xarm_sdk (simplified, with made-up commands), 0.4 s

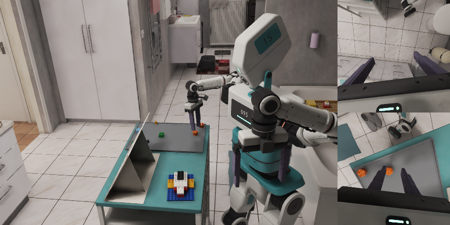R 125 -479 77, -3 9 -100, 90 43 1, 48. L 420 421 399, 0 0 -100, -94 34 0, 128. Base. Camera 972 1015 1016, -37 -82 -44, -90 43 -6
right.set_servo_cartesian([124.8, -478.8, 77.4, 179.4, -5.5, 115.8])
right.set_gripper_position(316)
left.set_servo_cartesian([420.1, 420.8, 399.5, 179.9, 0.1, -109.8])
left.set_gripper_position(850)
base.move(0.0, 0.0, 0.0)

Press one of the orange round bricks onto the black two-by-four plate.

right.set_servo_cartesian([61.2, -542.4, 69.9, 179.8, -7.3, 109.7])
left.set_servo_cartesian([420.1, 420.5, 399.5, 179.9, 0.1, -109.8])
